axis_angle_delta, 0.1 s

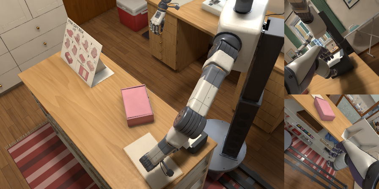R 543 -228 1019, -2 -8 -100, 29 95 -9, 20, tips 15 29 124, 21 64 125, 4 64 125, -13 65 122, -28 67 109. L 146 461 921, -27 -61 -74, 30 68 -67, 40, tips 15 -20 124, 21 -74 125, 4 -74 125, -12 -75 122, -28 -77 109. Base. Camera -13 1100 2092, 31 -56 -77, -91 -41 -7

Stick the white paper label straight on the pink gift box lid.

right gripper: 1.9; thumb: 0.0 0.0 0.0; index: 0.0 0.0 0.0; middle: 0.0 0.0 0.0; ring: 0.0 0.0 0.0; little: 0.0 0.0 0.0
left position: 0.0 0.0 0.0; gripper: 3.1; thumb: 0.0 -0.4 0.0; index: 0.0 0.5 0.0; middle: 0.0 0.5 0.0; ring: 0.0 0.6 0.0; little: 0.0 0.5 0.0
